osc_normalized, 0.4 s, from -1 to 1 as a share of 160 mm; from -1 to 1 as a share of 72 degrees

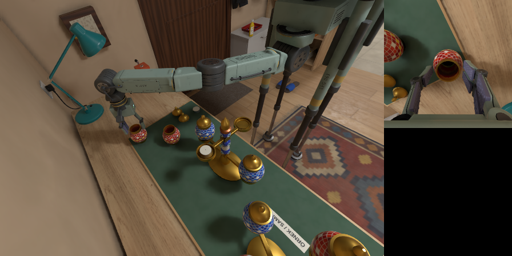R 854 -315 103, 0 0 -100, 84 -54 0, 67. Base. Camera 926 312 664, -34 -57 -75, -76 63 -14

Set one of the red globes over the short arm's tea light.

[-0.001, 0.001, -0.003, 0.000, 0.000, -0.007, 0.21, 0.000, 0.000, 0.000]
